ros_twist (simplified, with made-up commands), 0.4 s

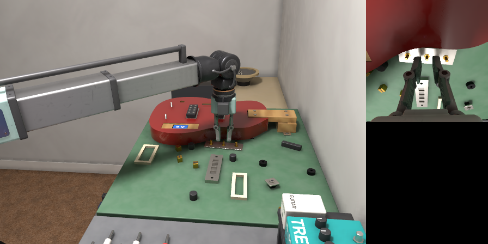R 573 -671 40, 0 0 -100, 0 -100 0, 20. Base. Camera -322 -708 526, 88 16 -44, 16 -99 -5

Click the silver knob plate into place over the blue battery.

twist: {linear: {x: 0.000, y: 0.000, z: -0.029}, angular: {x: 0.00, y: 0.00, z: 0.00}}
gripper: {position: 0.020}
cmd_vel: {linear: {x: 0.000, y: 0.000}, angular: {z: 0.000}}
